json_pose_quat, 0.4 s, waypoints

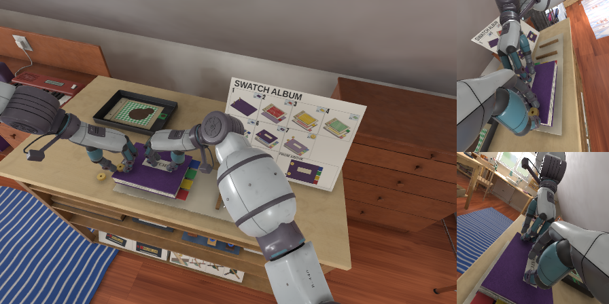R 695 3 100, -4 29 -96, -13 95 29, 26, tips 21 34 154, 30 81 154, 6 81 154. L 636 118 94, 1 1 -100, -65 76 0, 15, tips 22 -40 153, 34 -76 154, 9 -75 154. Base. Camera 369 -301 672, 61 19 -77, 37 -92 7
{"right": {"position": [0.695, 0.003, 0.100], "rotation": [0.012, 0.066, -0.987, -0.148], "gripper": 0.026, "thumb": [0.021, 0.034, 0.154], "index": [0.030, 0.081, 0.154], "middle": [0.006, 0.081, 0.154]}, "left": {"position": [0.636, 0.118, 0.094], "rotation": [0.006, -0.346, 0.938, 0.004], "gripper": 0.015, "thumb": [0.022, -0.040, 0.153], "index": [0.034, -0.076, 0.154], "middle": [0.009, -0.075, 0.154]}, "base": [0.000, 0.000, 0.000]}

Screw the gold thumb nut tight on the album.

{"right": {"position": [0.695, 0.003, 0.096], "rotation": [0.012, 0.067, -0.986, -0.150], "gripper": 0.029, "thumb": [0.021, 0.031, 0.155], "index": [0.030, 0.082, 0.155], "middle": [0.006, 0.082, 0.154]}, "left": {"position": [0.636, 0.117, 0.094], "rotation": [0.000, -0.160, 0.987, 0.003], "gripper": 0.000, "thumb": [0.022, -0.051, 0.150], "index": [0.033, -0.071, 0.153], "middle": [0.009, -0.071, 0.152]}}
